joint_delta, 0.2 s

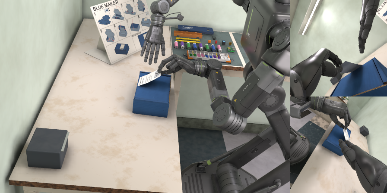R joints 105 53 -125 102 -58 41 128, 429 -205 938, -2 -7 -100, 18 98 -7, 30, tips 55 104 74, 27 143 96, 4 153 102, -18 145 98, -40 124 84. L joints 29 12 -82 110 -65 -94 71, 413 -10 961, 83 19 -53, -55 3 -84, 0, tips 15 -41 124, 24 -52 125, 7 -53 125, -10 -43 55, -22 -42 51. Torso joints 343. Base. Camera 550 1309 1694, -5 -83 -55, -100 0 9

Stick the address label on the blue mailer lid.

R499500500500500499500499t500500500i500501500m500500500r500500500l500500501 L486505486486484498524500t501490497i499505498m499503499r500500500l501501501 B500500500
